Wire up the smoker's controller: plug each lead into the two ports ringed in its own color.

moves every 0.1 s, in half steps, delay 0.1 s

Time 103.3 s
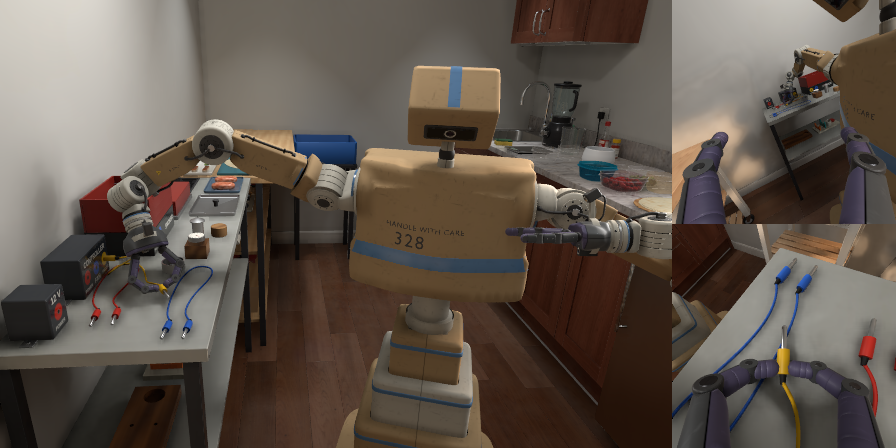C520 R408629480540580455417511445008t500487630i500512631e432554527 L589583454402507517518527595126t500575646i500426647e697610473

R497456535502528504500t500513491i500478485
R497462539502534504500t500511493i500481487
R497464544501536502500
R497464544501536502500
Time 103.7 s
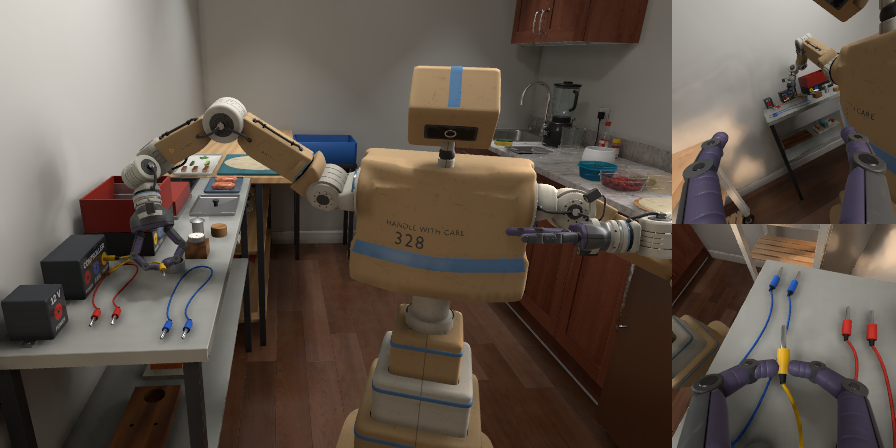C520 R407620488529581448407510464008t500487630i500511631e439542529 L589583454402507517518527595126t500575646i500426647e697610473

R497468544504538503500
R496470542504538503500
R496474542503536501500
R496480542503536501500
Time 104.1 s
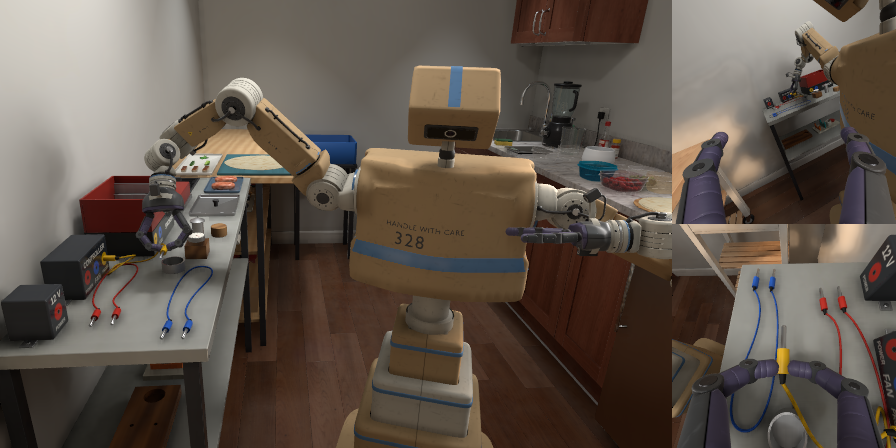C520 R406613497511582444401508492008t500487630i500511631e447532530 L589583454402507517518527595126t500575646i500426647e697610473

R494488543504538503500
R496494542504536503500e522484481
R496496542503536501500e516488479
R496496542503538501500e517488481
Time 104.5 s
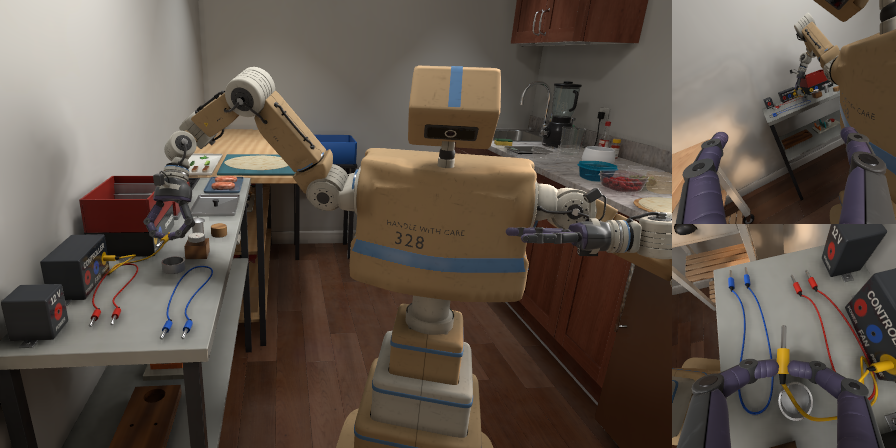C520 R404611506494583444402507520008t500487630i500511631e453527528 L590583454402507517518527595126t500575646i500426647e697610473

R496498542504536500500e512496474
R496498542504536500500e508500471
R495498540503536501500
R493496541503538501500
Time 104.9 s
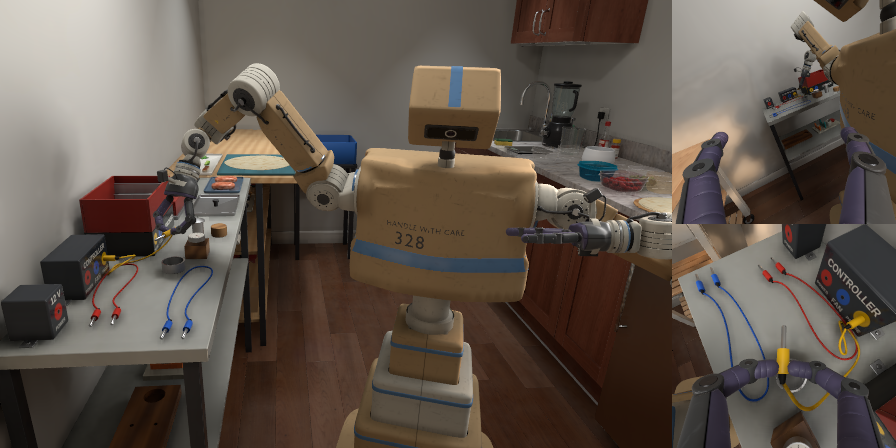C520 R402611515479584450412505547008t500487630i500511631e456525523 L590583454402507517518527595126t500575646i500426647e697610473

R494498543504538500500
R496500542504538500500
R495502540504538500500e499508470
R493506541504536498500e492514466
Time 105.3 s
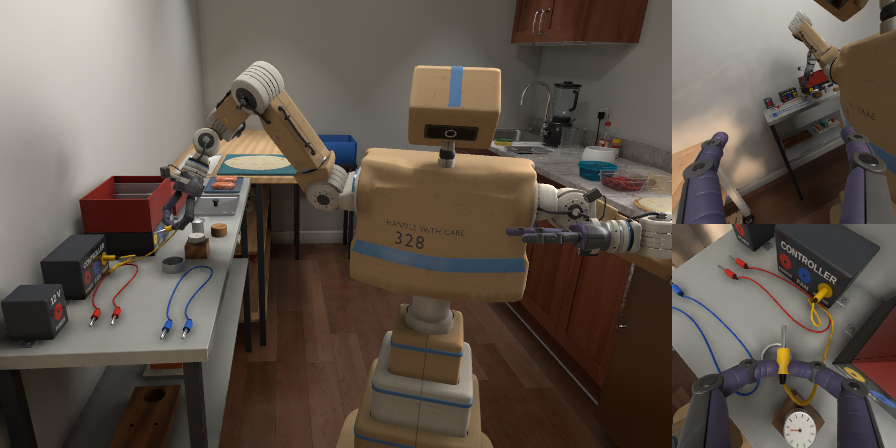C520 R401611524465585460429504571008t500487630i500511631e458524520 L590583454402507517518527595126t500575646i500426647e697610473

R492510539504536498500
R493512541504538500500
R495510540504538500500
R494510538502536499500
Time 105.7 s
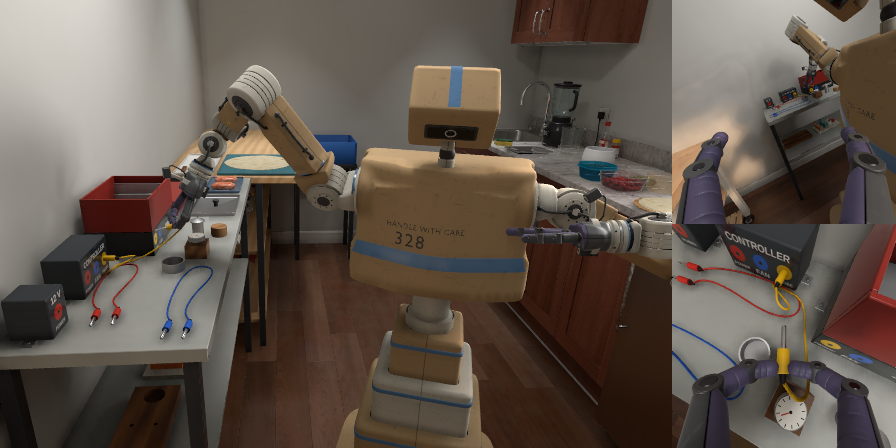C520 R399614533456586474452502588008t500487630i500511631e457527514 L590583454402507517518527595126t500575646i500426647e697610473

R494514538502536499500
R494516538504534498500
R493522532504530498500
R492530524502522499500
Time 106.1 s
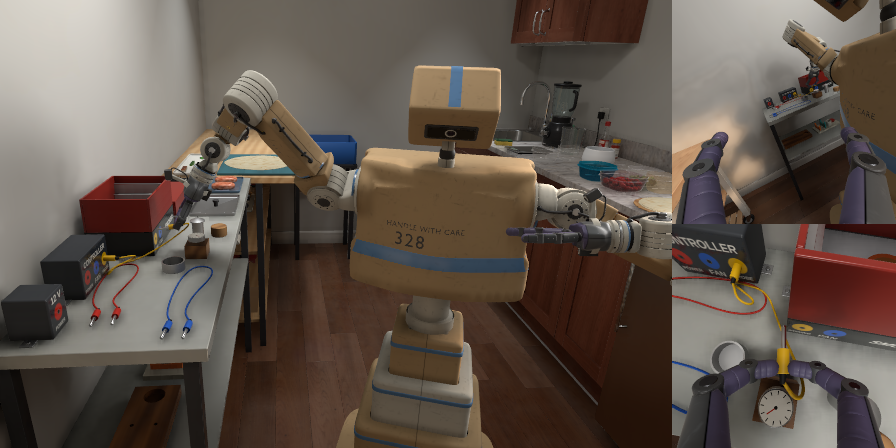C520 R397617542452587489478501597008t500487630i500511631e455530510 L590583454402507517518527595126t500575646i500426647e697610473

R494532514502514499500
R495528509
R497518504500502500500
R499508503
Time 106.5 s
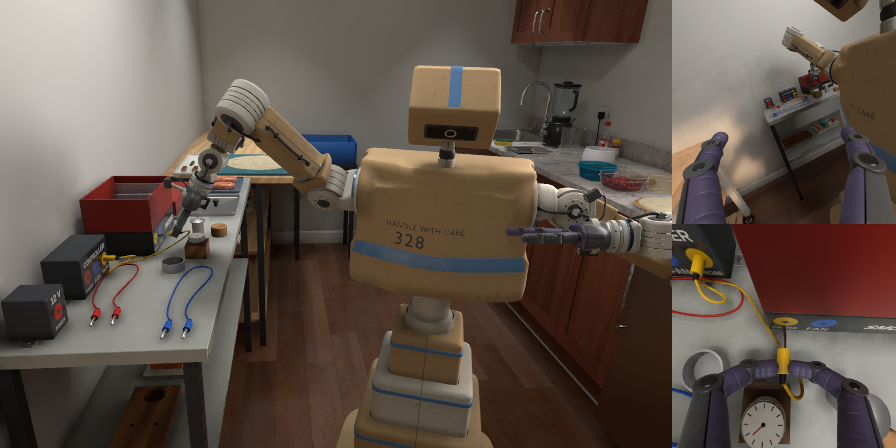C520 R396624545452588495489500599008t500487630i500511631e451534509 L590583454402507517518527595126t500575646i500426647e697610473

hold
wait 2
R500498500
R496500502
R492500502
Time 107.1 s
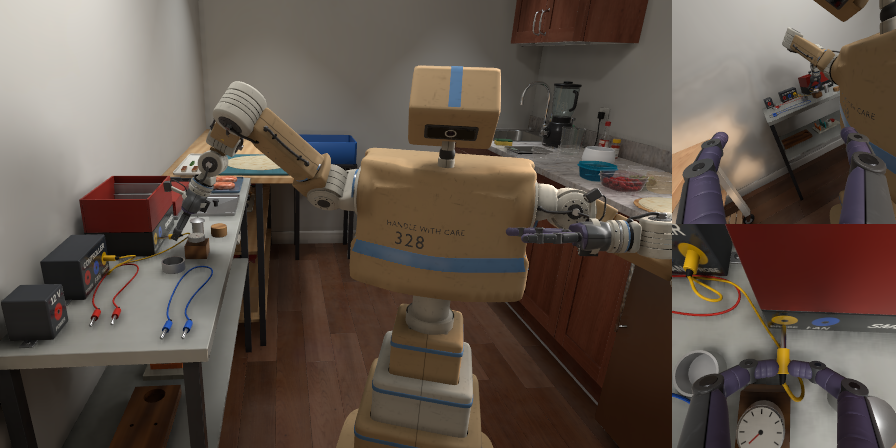C520 R395625545452588495490500599008t500487630i500511631e450535509 L590583454402507517518527595126t500575646i500426647e697610473

R491498500498500501500
R491498500498500505500
R492502502498500510500
R492504502499500512500
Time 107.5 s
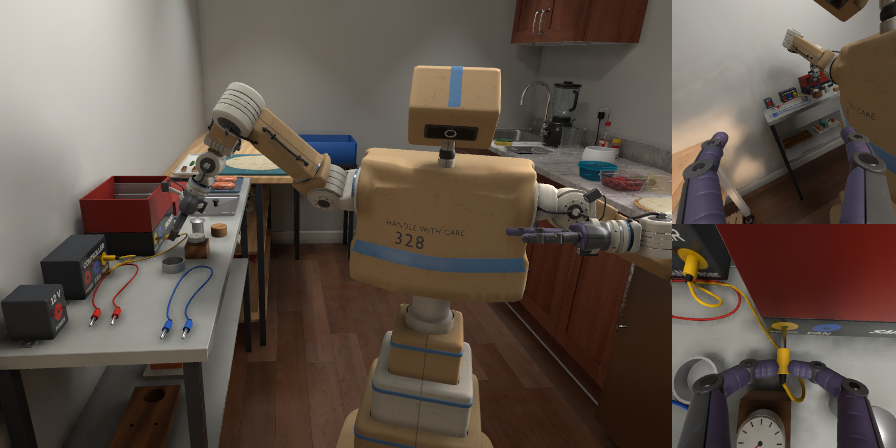C520 R393626545451587495490500599008t500487630i500511631e449535510 L590583454402507517518527595126t500575646i500426647e697610473

R492504502498500514500
R494502501500500513500
R496500500500500509500
R496500500498500505500
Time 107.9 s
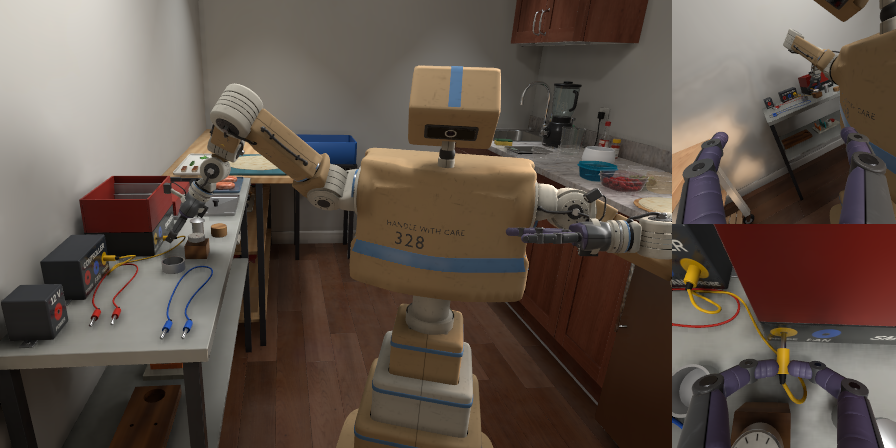C520 R391627545443582494490500599008t500487630i500511631e448536511 L590583454402507517518527595126t500575646i500426647e697610473

R496500502497500504500t500514491i500477483
R494500501t500516489i500474479
R494498501t500518487i500471476
R494498501t500521485i500469472
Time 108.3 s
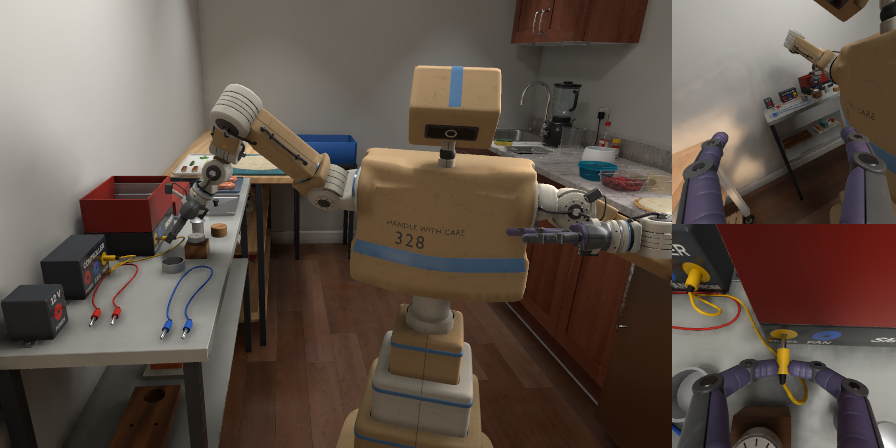C520 R390627545440580493490501599008t500487630i500511631e447537512 L590583454402507517518527595126t500575646i500426647e697610473

R494498501t500523483i500467468
R494498501t500523481i500466466
R492498502
R492498502
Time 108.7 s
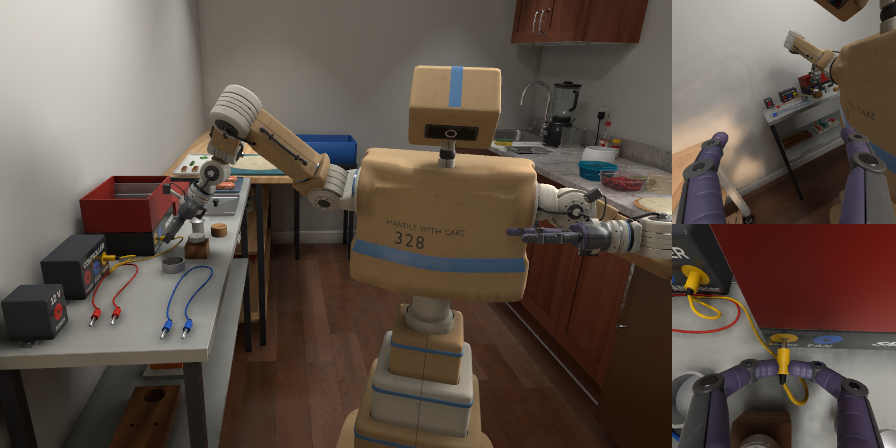C520 R389627545440580493490501599008t500487630i500511631e447537511 L590583454402507517518527595126t500575646i500426647e697610473

hold
hold
R498498501t500519486i500470474
R503498501t500508495i500486492
R510498502t500499500i500501500
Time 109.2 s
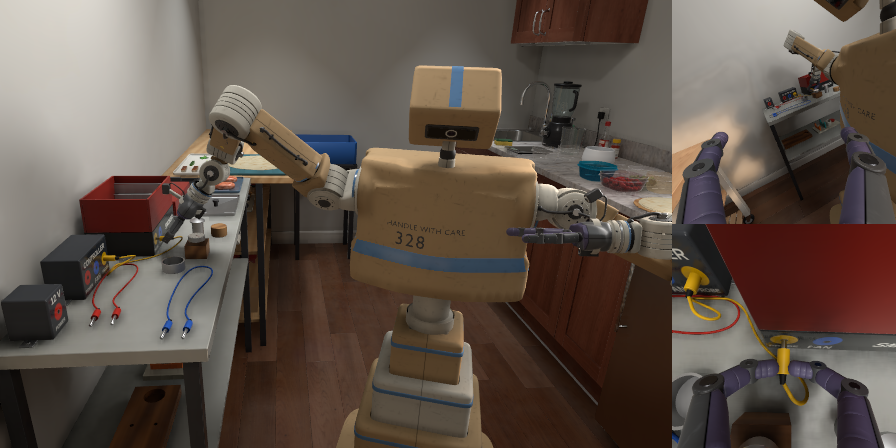C520 R389627545440580493490501599008t500487630i500511631e447537511 L590583454402507517518527595126t500575646i500426647e697610473

R519498502t500497500i500503500
R524500504500500500500t500495500i500505500e506490504
R520500504
R511498504t500498500i500503500
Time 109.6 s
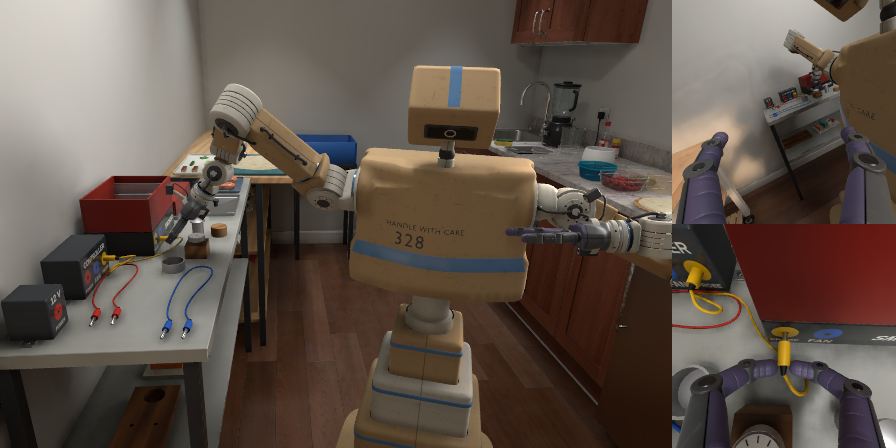C520 R392627545440580494490500599013t500484630i500514631e448536512 L589583454402507517518527595126t500575646i500426647e697610473

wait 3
Rt500501500
hold
hold
R501500502
hold
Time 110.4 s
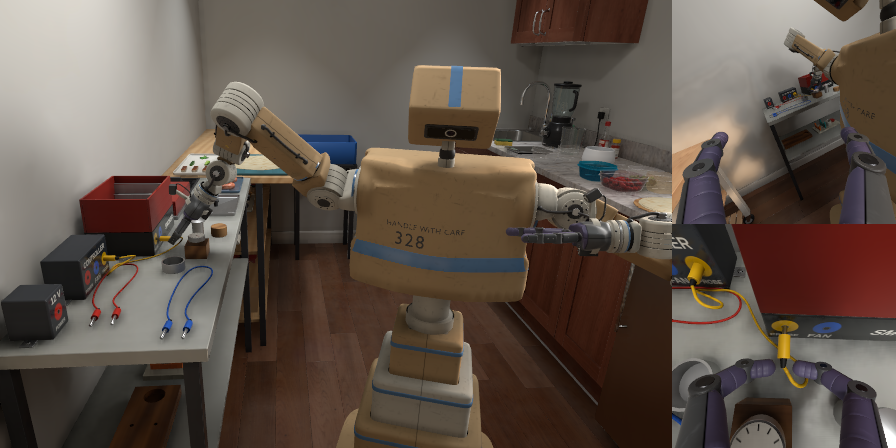C520 R393627545440580494490500599017t500483630i500517631e448535512 L590583454402507517518527595126t500575646i500426647e697610473

hold
hold
R504498503t500505500i500494499
hold
hold
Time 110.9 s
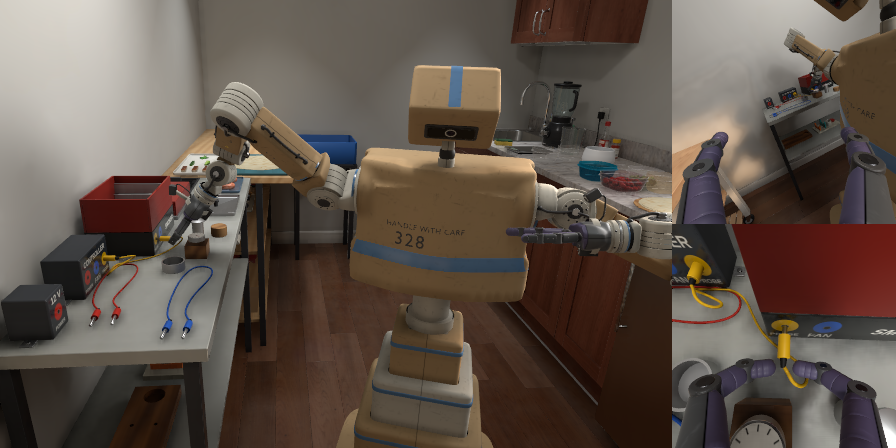C520 R393628545440580494490500599015t500484630i500516631e448535512 L590583454402507517518527595126t500575646i500426647e697610473

Rt500503500i500495500
R494496501t500503500i500495500
R487496500t500501500i500495500
R482498500t500498500i500495500
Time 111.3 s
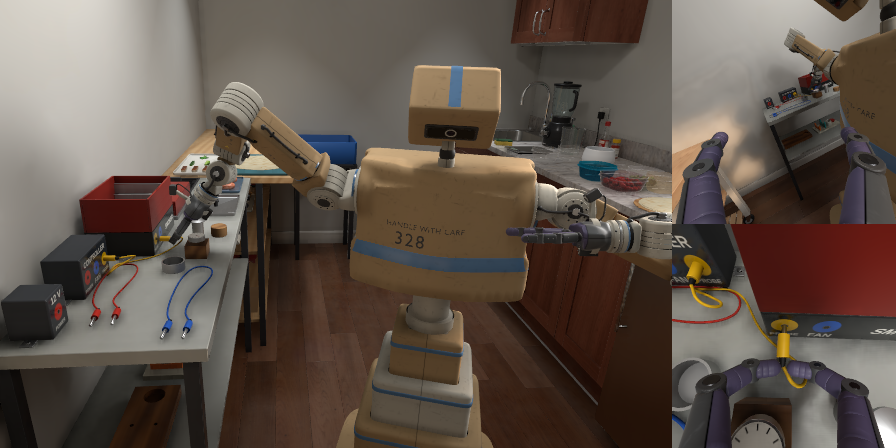C520 R393627545440580493490500599005t500489630i500510631e448536512 L590583454402507517518527595126t500575646i500426647e697610473

R478498500i500495500
R475498499t500504498i500493496
R474498497t500514492i500481486
R476500496t500522484i500471473
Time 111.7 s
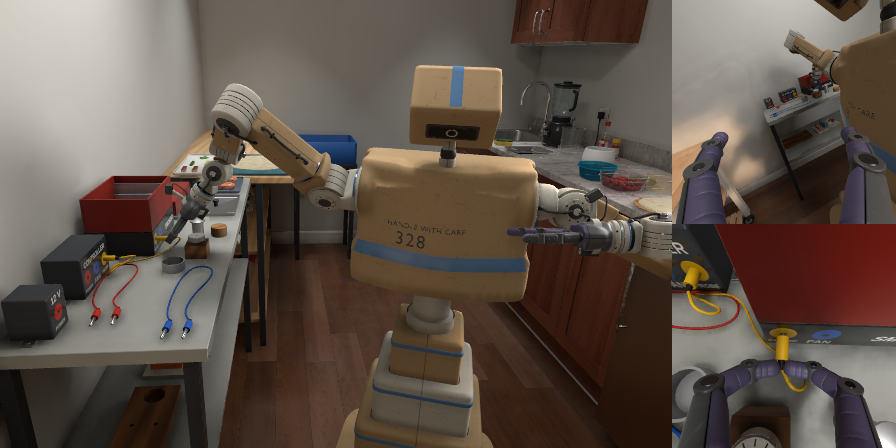C520 R390627545440580494490500599003t500488629i500507630e447537512 L590583454402507517518527595126t500575646i500426647e697610473

R479498497t500524482i500468469
hold
Ri500467469
hold
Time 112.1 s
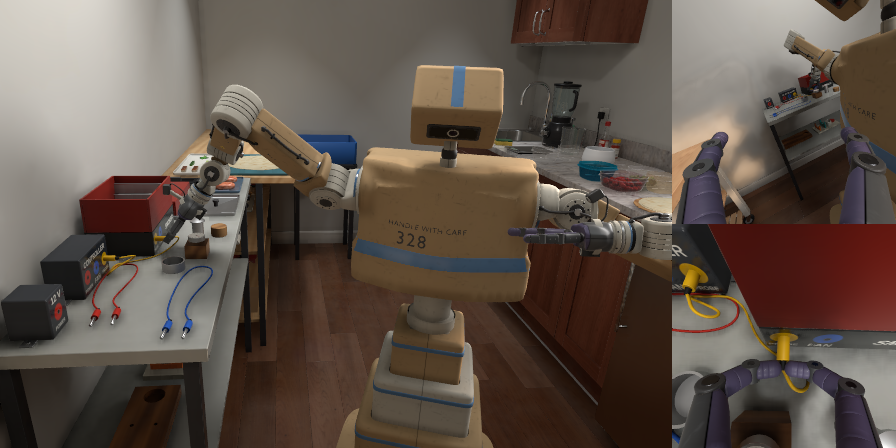C520 R390627545441580494490500599003t500489629i500508630e447537512 L591583454402507517518527595126t500575646i500426647e697610472

hold
R491498500t500521484i500469472
R500498500t500510493i500483487
R503498501t500496499i500503498
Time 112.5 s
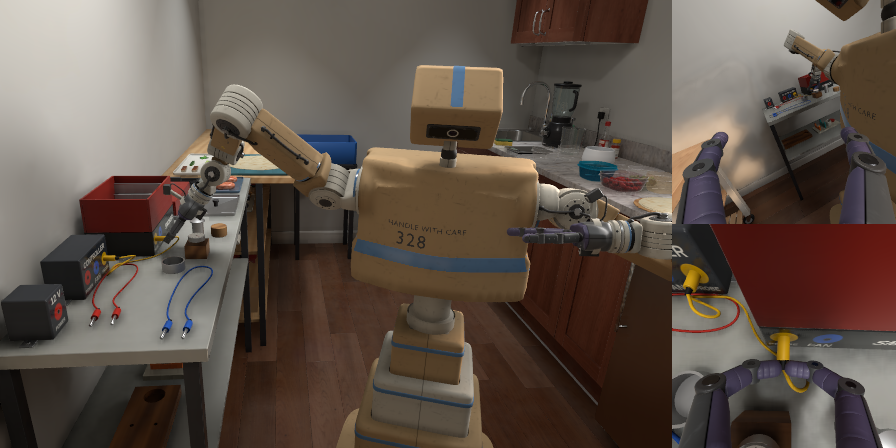C520 R390627545440580494490500599002t500490629i500508630e447537512 L590583454402507517518527595126t500575646i500426647e697609472

R503494501t500491501i500511500
R505482502t500490502i500513501
R511470499500498500500t500493502i500512501
R519462489500494500500i500504501
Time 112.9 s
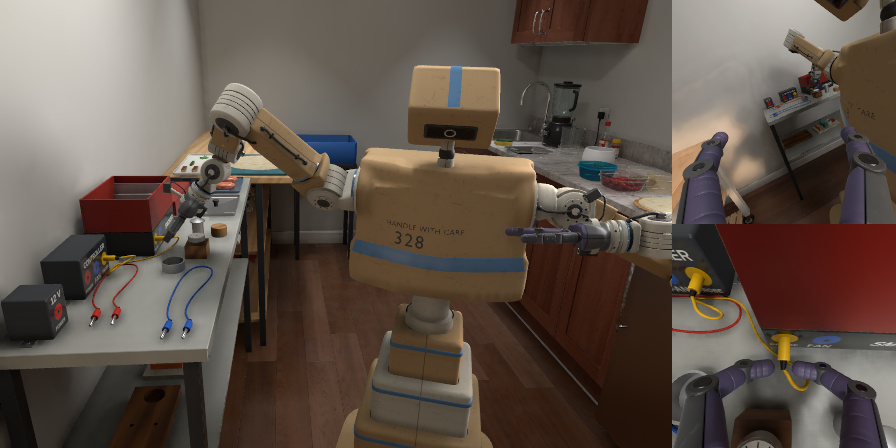C520 R390625545440580493489500599020t500481630i500518630e448536511 L589583454402507517518527595126t500575646i500426647e697610473

R526460476502488499500
R531468458503480501500t500501500i500498500
R534478441503472501500t500501500
R538486431503466501500e539480484
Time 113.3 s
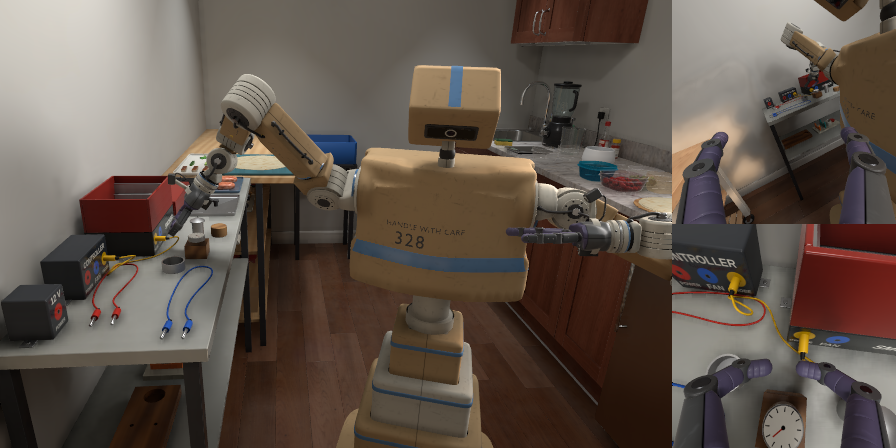C520 R396618537441580488478499597023t500480630i500520631e455531508 L590583454402507517518527595126t500575646i500426647e697610473

R539490424503464501500
R536494423502464499500
R534496424502464499500
R536496423501462502500
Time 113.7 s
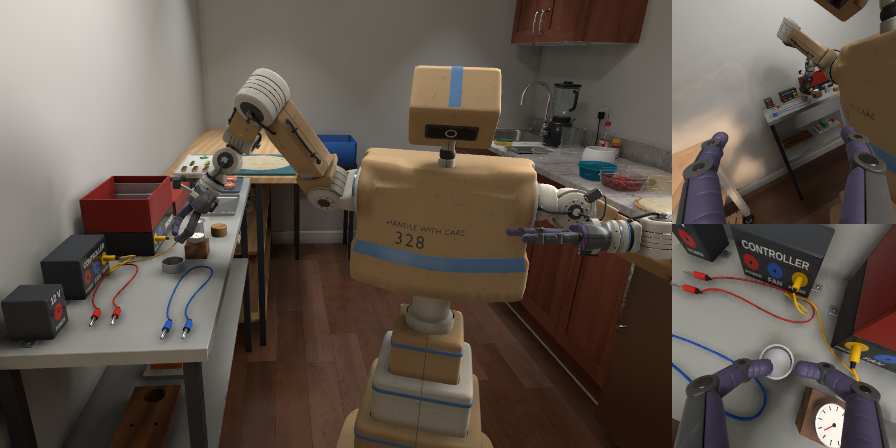C520 R404616519446580474453496588022t500480630i500519631e463528503 L590583454402507517518527595126t500575646i500426647e697610473

R536496423501462502500
R536498423503464501500
R536500423503464501500
R536500423501464502500
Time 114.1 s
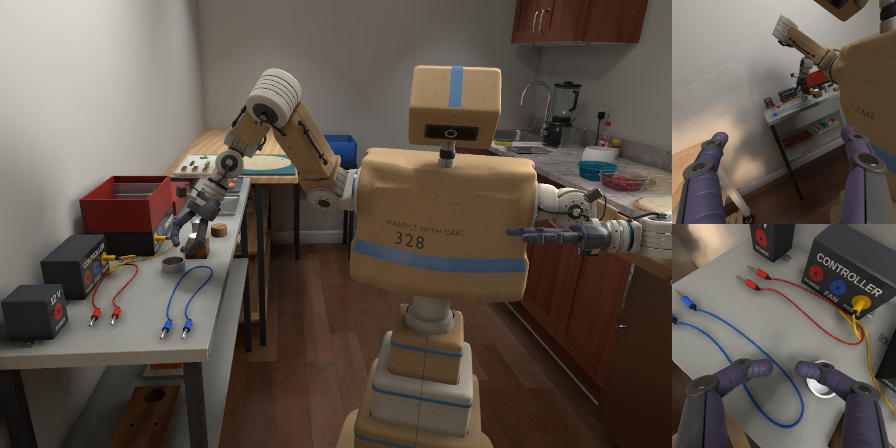C520 R412616501453580462430493571022t500480630i500519631e470528497 L590583454402507517518527595126t500575646i500426647e697610473

R535500425501464502500e527502482
R536506423501462502500
R534510424499464503500e517504485
R533518422499464503500e513504489
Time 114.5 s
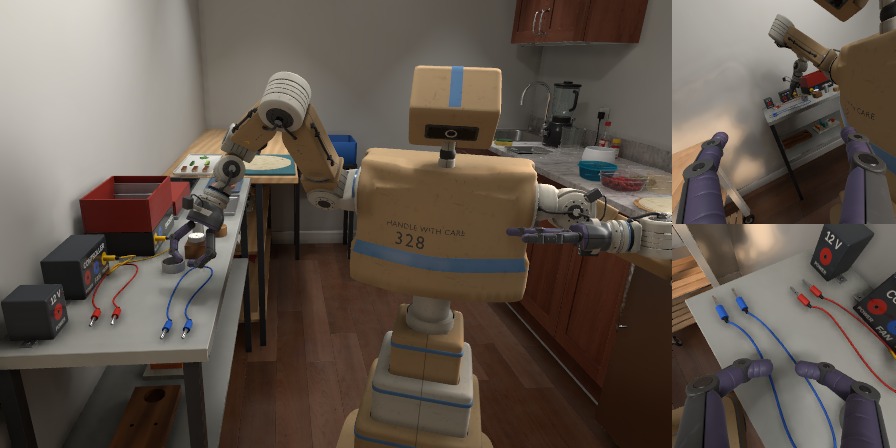C520 R420618483464580452413491549022t500480630i500519631e476529491 L590583454402507517518527595126t500575646i500426647e697610473

R534522424501464502500e507512483
R534524424501464502500
R529524431499468503500
R524522444498474501500
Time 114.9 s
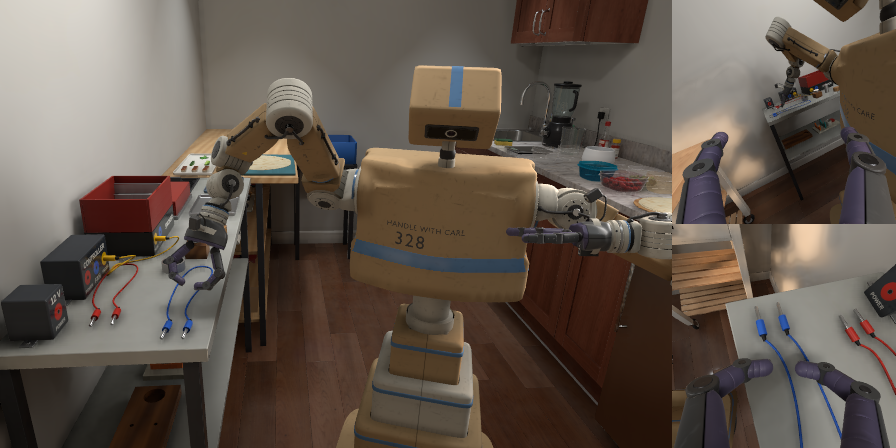C520 R428623465477580444404489524022t500480630i500519631e479531487 L590583454402507517518527595126t500575646i500426647e697610473

R517518463498482501500
R508512480
R503506492498496501500
R500502500
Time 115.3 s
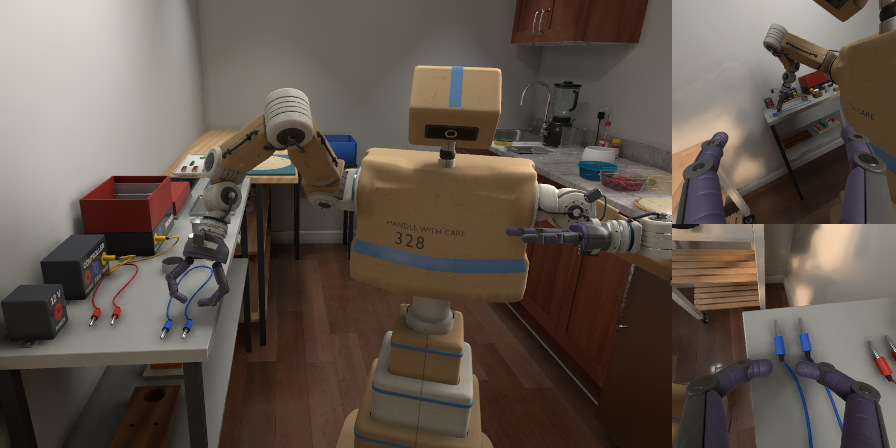C520 R431627458483579442402488513022t500480630i500519631e478536483 L590583454402507517518527595126t500575646i500426647e697610473

R499500503500500500500
hold
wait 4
R498498501
hold
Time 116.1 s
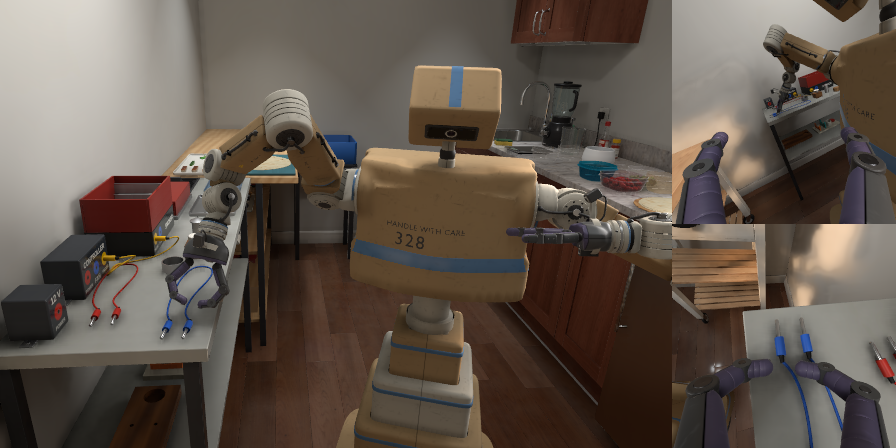C520 R431627457483579442402488512022t500480630i500519631e478536482 L590583454402507517518527595126t500575646i500426647e697610473

R499498503
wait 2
R498502496500498500500
R499508489
R498518483499496503500
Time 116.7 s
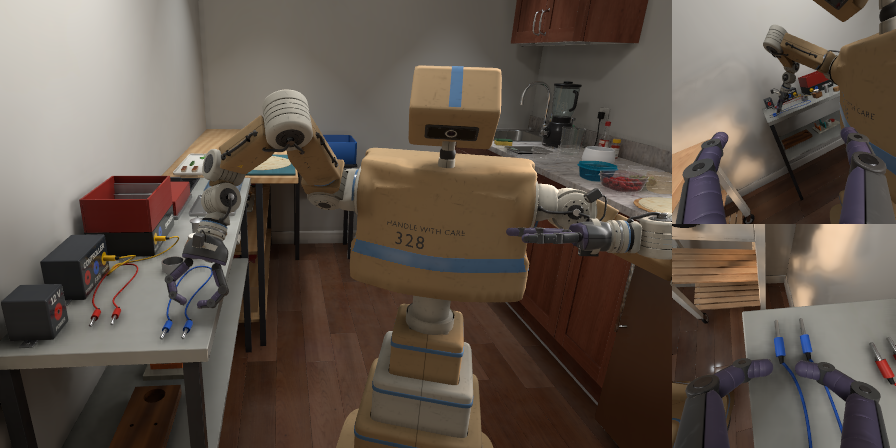C520 R431628457483579442401488512022t500480630i500519631e478537482 L590583454402507517518527595126t500575646i500426647e697610473

R498522479499494503500
R499524480
R498522486500496500500
R499514494
